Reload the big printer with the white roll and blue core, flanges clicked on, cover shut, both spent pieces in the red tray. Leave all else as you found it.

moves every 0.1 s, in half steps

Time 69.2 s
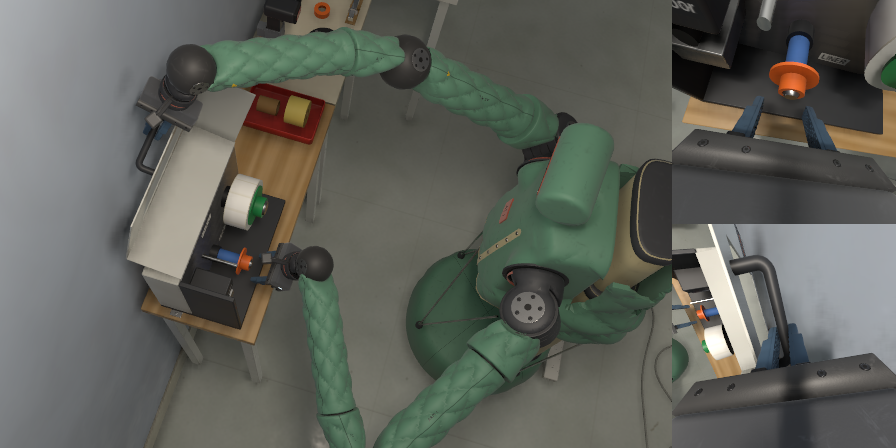C566 R426808436454588488413458526014e560809486 L476919401436574519529500596055e545914275

R536486493501498503500 L513468417498516499540
R563480485501498503500 L503466410498518499540
R584478480502498504500 L503466407499518497540e585460422
R601482477504498505500e544458549 L503466407501518498528e585458432
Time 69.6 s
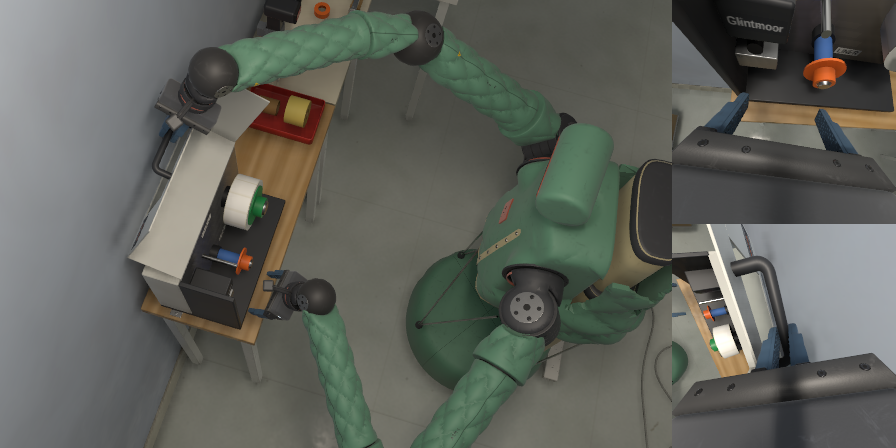C566 R434805433451586488415455526014e568801499 L478913384439575526540501592093e563906257

R606488476504498505500e548456547 L500466408500518500500e583462438
R607498474505498503500e544462545 L500468408498518499500
R607506474503498502500e542468538 L500468411498518499500
R605516475503498502500 L500468411499518497500
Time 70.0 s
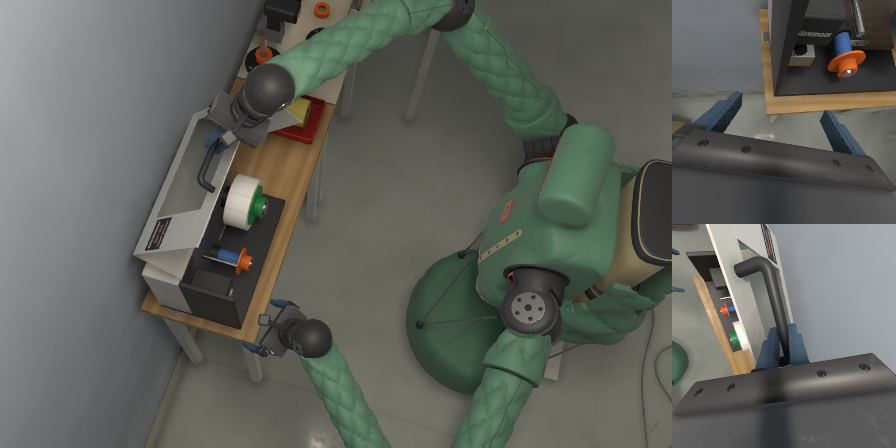C566 R459804426446583490417450525014e582789513 L479905360445576535554500584110e582896244

R602524475504498505500 L500468411499516497500
R601532477504498505500 L501470421498516499500
R599540476504498505500e536478518 L502476436498514499500
R595548478503500502500e535480509 L502482455500508500500
